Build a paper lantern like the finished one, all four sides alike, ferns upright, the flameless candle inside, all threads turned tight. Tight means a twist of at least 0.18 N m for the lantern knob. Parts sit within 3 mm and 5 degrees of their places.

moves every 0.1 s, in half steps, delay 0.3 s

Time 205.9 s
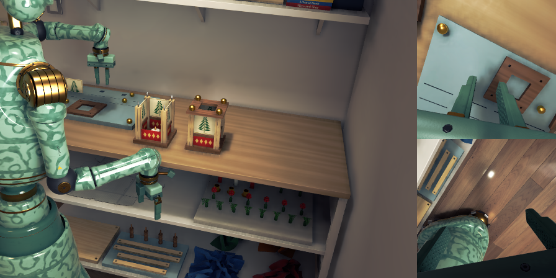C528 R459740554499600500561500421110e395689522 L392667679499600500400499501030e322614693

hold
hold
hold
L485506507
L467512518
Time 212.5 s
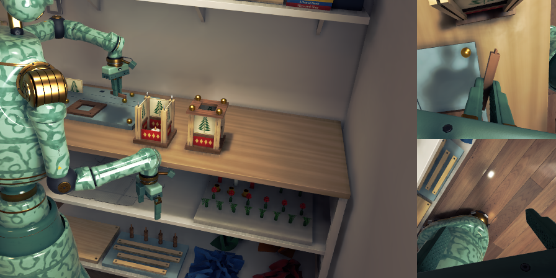C528 R459740554500600500561500421110e395689522 L418668654503600497448500415011e351608686

L585474441500476497500
L584474442500476497500
L572478449500478497500
L558486461500482497500
L536502477500486497500
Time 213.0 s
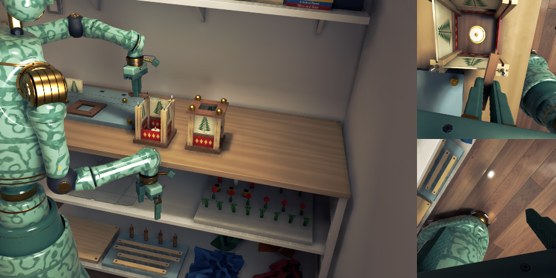C528 R459740554500600500561500421110e395689522 L441661637505600498469499405011e374602670

L518516489500490497500
L507514497
hold
L499500502
hold
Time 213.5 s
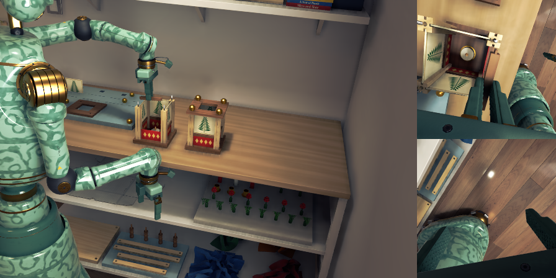C528 R459740554499600500561500421110e395689522 L451662631507600498481500402011e381602661

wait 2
L498512499
L501526498
L501532498
L501528498
L498520499
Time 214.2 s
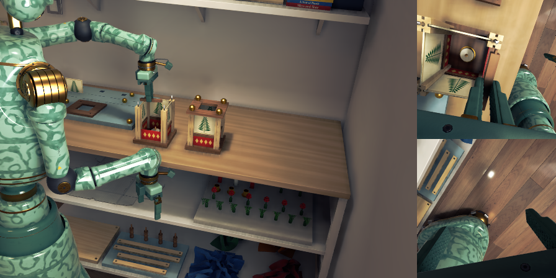C528 R459740554499600500561500421110e395689522 L451665631507600499481500402011e381604661

L497512500
L497508500
L494508501
L497508500
L500508500
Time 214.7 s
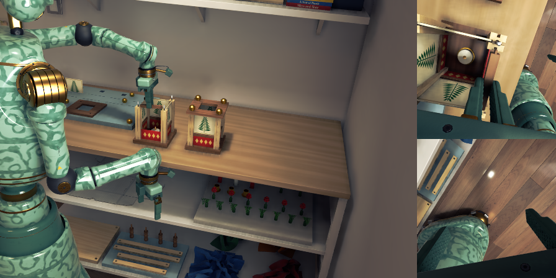C528 R459740554499600500561500421110e395689522 L451670631507600498481500402011e381607661

L498506499
L498502499
hold
hold
L500506500503500507500
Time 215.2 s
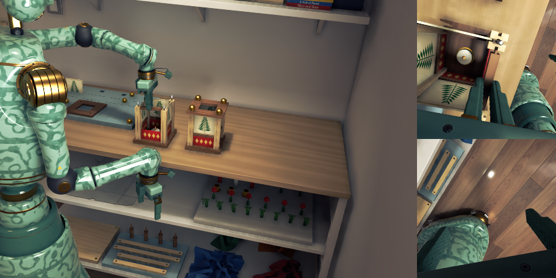C528 R459740554499600500561500421110e395689522 L450672631507600498481500402011e381608662

L500514500503500512500
L501532498502500511500
L500550500501500506500
L500566500
L498574499
L498562499
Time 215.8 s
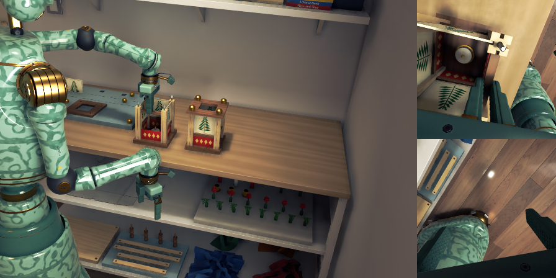C528 R459740554499600500561500421110e395689522 L451680631499600500481500402011e385613657

L500544500
L500528500
L498518499
hold
hold
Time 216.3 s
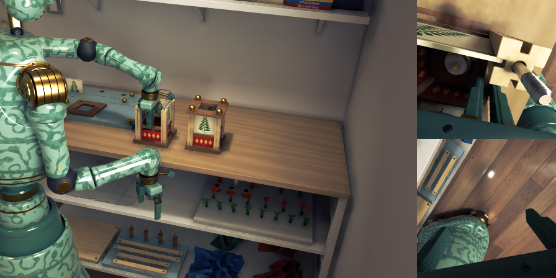C528 R459740554499600500561500421110e395689522 L450695631499600500481500402011e385622655

L500500500
hold
hold
L498500499500500500521
hold
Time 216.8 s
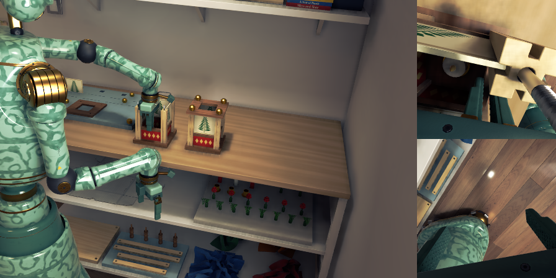C528 R459740554499600500561500421110e395689522 L451696631499600500481500402011e385623655

L500500500
hold
L500494500
L498478499e503478502
L498456499
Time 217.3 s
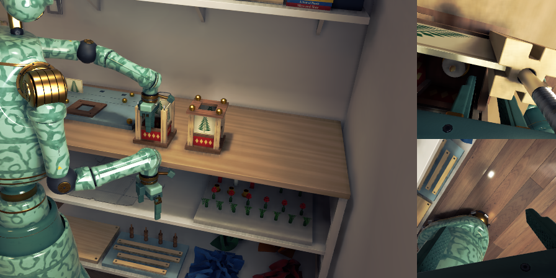C528 R459740554499600500561500421110e395689522 L451696631499600500481500402032e385623655

L499432502
L499416502
L494406505
L486404512
L469418529
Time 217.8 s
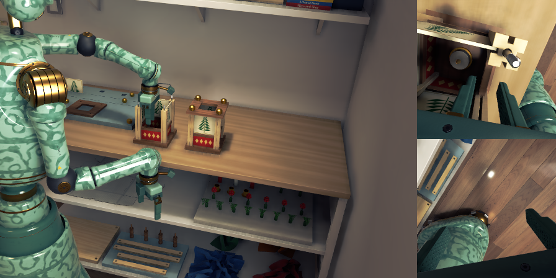C528 R459740554499600500561500421110e395689522 L450684631499600500481500402032e385616656

L453436548
L437464566
L426490575
L422506580500502503500
L422514580
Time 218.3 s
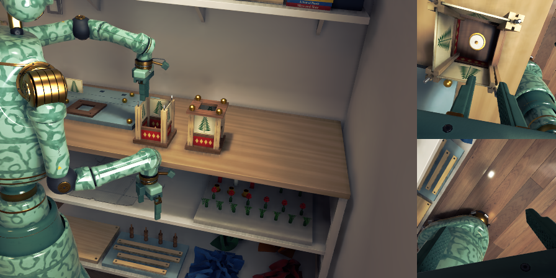C528 R459740554499600500561500421110e395689522 L441662641500600500481500402032e374601669

L422516580
L422518580500502500500
L422518580
L422516580
L422516577
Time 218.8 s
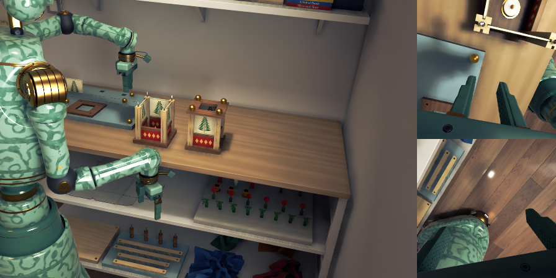C528 R459740554499600500561500421110e395689522 L422665661500600500480500402032e356602683

L424516578
L424514578
L422514580
L424514578
L425514576502502501500
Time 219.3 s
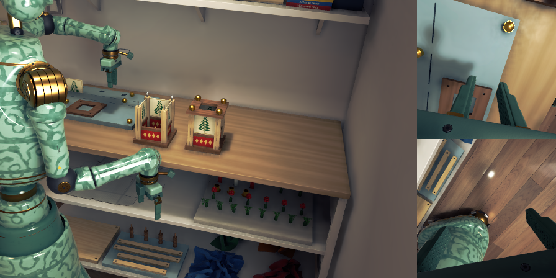C528 R459740554499600500561500421110e395689522 L400669682500600500479500402032e331607692

L424514578
L425514579
L426514578500500500500
L425514576
L424514578
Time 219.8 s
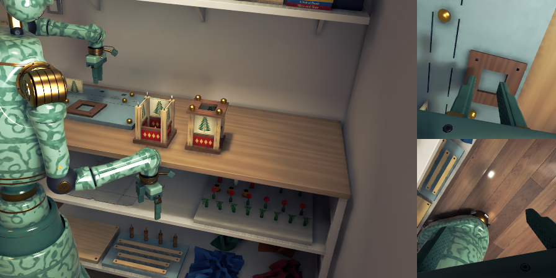C528 R459740554499600500561500421110e395689522 L379673704499600500478500402032e310611693

L424514578e463498490
L425514576503502500500
L426514578
L424514578
L428514576500500500500
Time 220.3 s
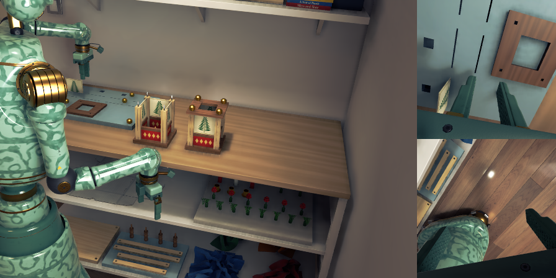C528 R459740554499600500561500421110e395689522 L355678728500600500477500403032e295612690

L436514567
L447516556
L467522535
L485526517
L495516506
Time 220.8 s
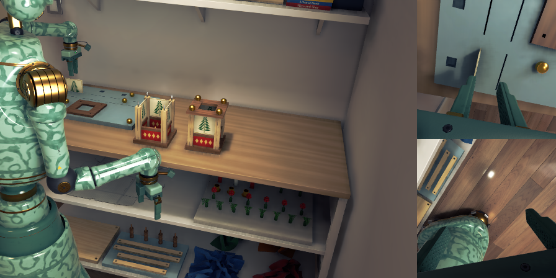C528 R459740554500600500561500421110e395689522 L336682747500600499477499403032e294614690

hold
hold
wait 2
L504518501500502500497
L508536503500504500497
L508538503
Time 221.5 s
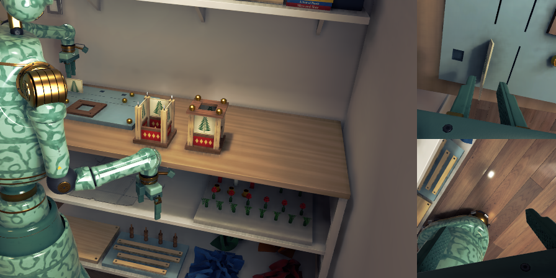C528 R459740554500600500561500421110e395689522 L334686749500600500477500403032e296616690

L503530500
L500516497
L498504499
hold
hold
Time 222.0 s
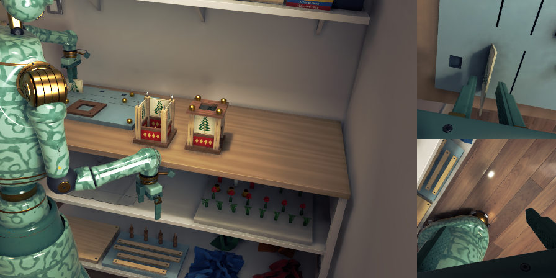C528 R459740554499600500561500421110e395689522 L335694750500600500475500403029e299619691

L500498500500500500471
hold
hold
hold
L498496499
L498480499
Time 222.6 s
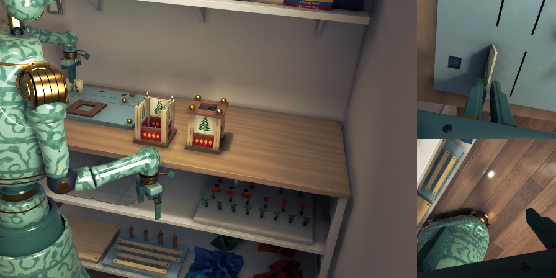C528 R459740554499600500561500421110e395689522 L335694750500600500475500403001e299619691

L500460497
L504446495
L510440490
L524448473e485476497
L541460453
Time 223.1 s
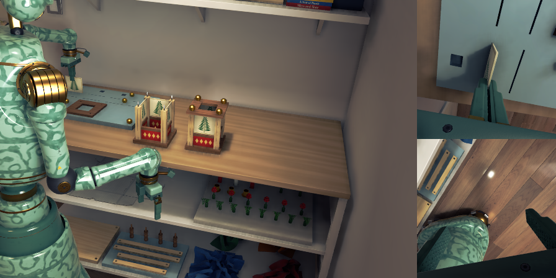C528 R459740554500600500561500421110e395689522 L335688750500600500475500403001e297616690

L557468438498498499500
L567474428
L570476425
L571476423498500499500
L572476421
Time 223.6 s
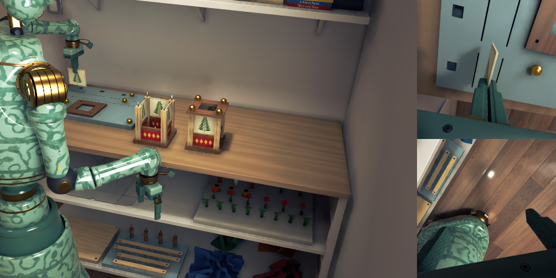C528 R459740554499600500561500421110e395689522 L346677739500600500476500403001e294612690

L574476422498498499500
L574476422e531486508
L572476421500500497500e540484509
L571476423500500497500
L571476423497498498500
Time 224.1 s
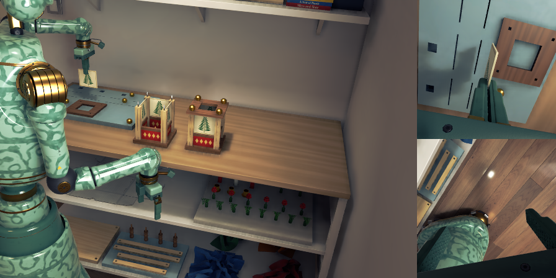C528 R459740554500600500561500421110e395689522 L366670718501600500477500403001e300610691

L571476423
L571476423
L571476423
L571476423500500497500
L570476425
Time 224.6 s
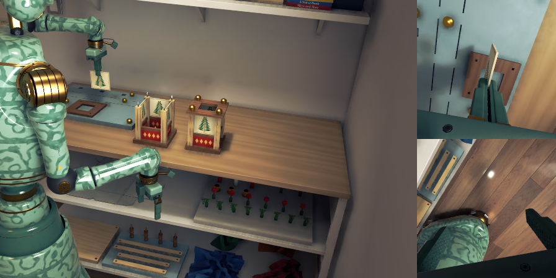C528 R459740554500600500561500421110e395689522 L386664697503600499478500402001e315606693

L570476425
L570474425498498499500
L571476423
L571476423500498497500
L570476425
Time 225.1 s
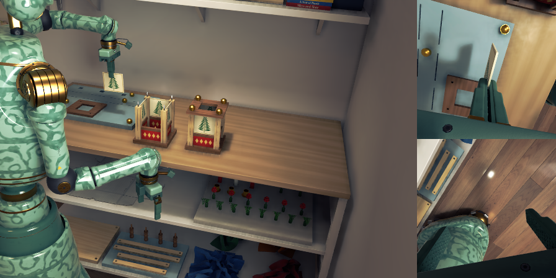C528 R459740554500600500561500421110e395689522 L406657676503600499478500402001e336600691

L570476425498500496500
L570474425
L570474425
L571476423500498497500
L568478426
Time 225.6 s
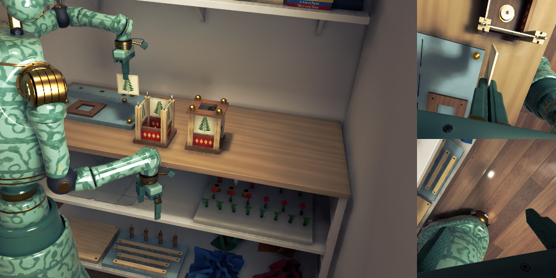C528 R459740554500600500561500421110e395689522 L426651655505600499480500402001e358594680

L565480431
L553498444500500497500
L538520458
L520532480
L507532493
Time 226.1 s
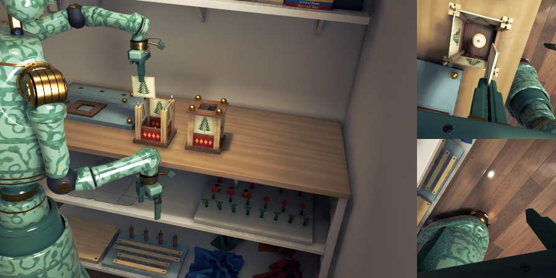C528 R459740554500600500561500421110e395689522 L444645637506600499481500402001e374591666

L501518498
hold
hold
L503504502
L505510504
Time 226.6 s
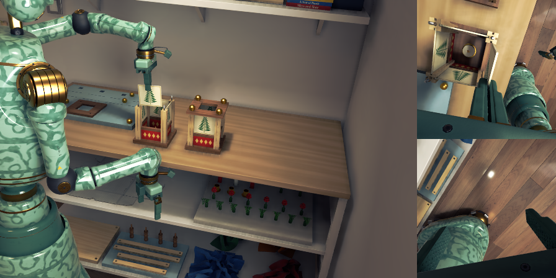C528 R459740554499600500561500421110e395689522 L450652631507600499481500402001e380596661

L503510502
L499508502
L496508499
L494508501
L497508500
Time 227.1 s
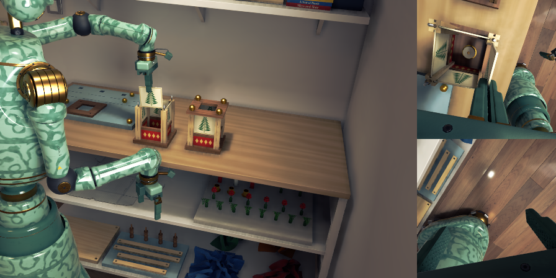C528 R459740554499600500561500421110e395689522 L450654631507600499481500402001e380597661

L500508500
hold
hold
L497500500
hold
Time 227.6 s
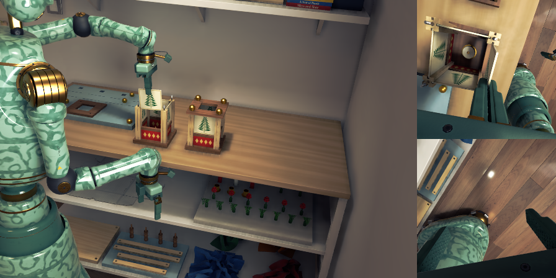C528 R459740554499600500561500421110e395689522 L450656631507600498481500402001e380598662

L500500500
L504506498501500506500
L507514497502498511500
L505528496501498508500
L503542500502500504500
L502556501
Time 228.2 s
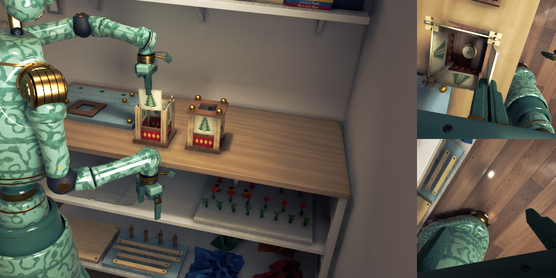C528 R459740554500600500561500421110e395689522 L450657631504600499481500402001e382599659

L501564498e505532496
L500556497500500500500
L498538499
L500524500
L500516500
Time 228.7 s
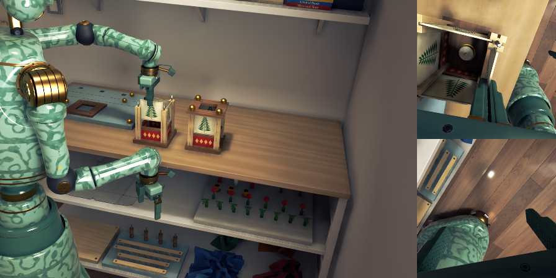C528 R459740554499600500561500421110e395689522 L451671631500600500481500402001e384607657

hold
hold
hold
L500500500500500500529
hold
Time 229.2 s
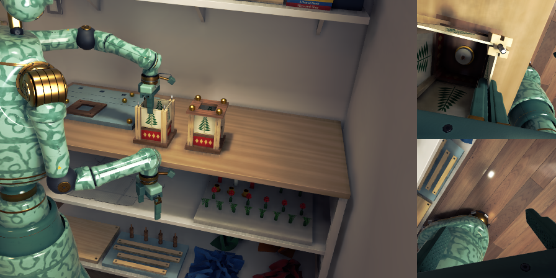C528 R459740554500600500561500421110e395689522 L451676631500600500481500402001e384610657

hold
hold
L497496500
L497478500
L497458500
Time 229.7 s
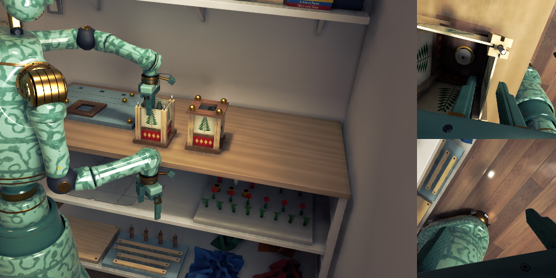C528 R459740554499600500561500421110e395689522 L451677631500600500481500402030e385610657

L492440504
L481432509
L463448520500502500500
L445474532
L427500543
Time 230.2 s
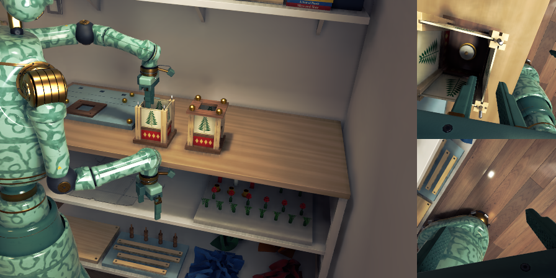C528 R459740554499600500561500421110e395689522 L449665632501600500481500402030e382602660

L415520552
L410528556
L410530553500502500500
L410530553
L410530553
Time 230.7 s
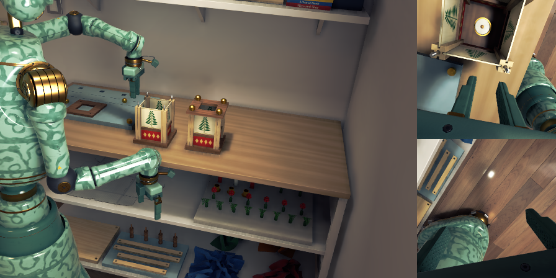C528 R459740554499600500561500421110e395689522 L429665644501600500480500402030e365601677

L411530554
L411530554500502503500
L410530553
L410530553
L411530554500502500500
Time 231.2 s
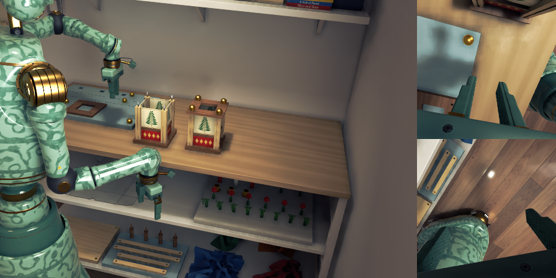C528 R459740554499600500561500421110e395689522 L407672657501600500479500402030e345604688

L411530554
L412528553
L414530551
L416538550
L425550545502502501500
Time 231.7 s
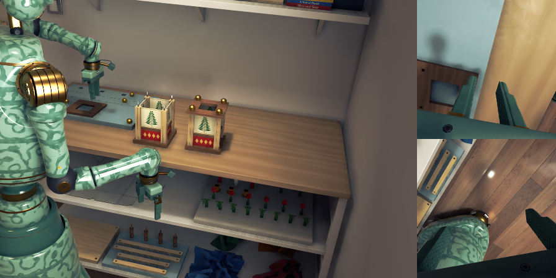C528 R459740554499600500561500421110e395689522 L382680672501600500478500403030e317610693

L445564534
L465570521
L483558510
L495540504
L499520502
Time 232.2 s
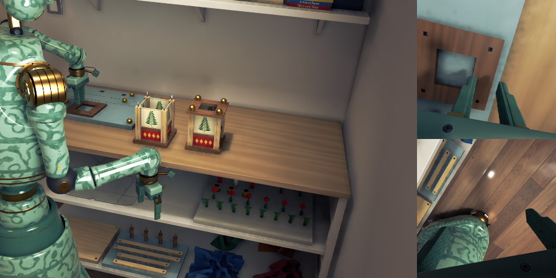C528 R459740554499600500561500421110e395689522 L362696684501600500477500403030e294616689

hold
hold
hold
L498506499499502502532
L497516498
L497520498e510500503
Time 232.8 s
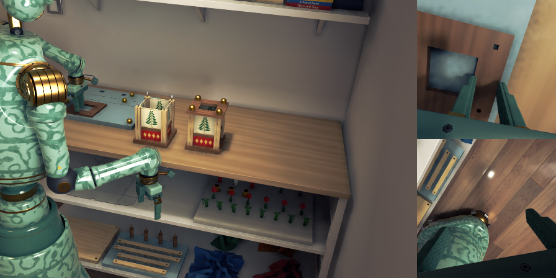C528 R459740554500600500561500421110e395689522 L361702685501600500477501403030e295618690

L498518499
L500510500500500500500
L498504499
hold
hold
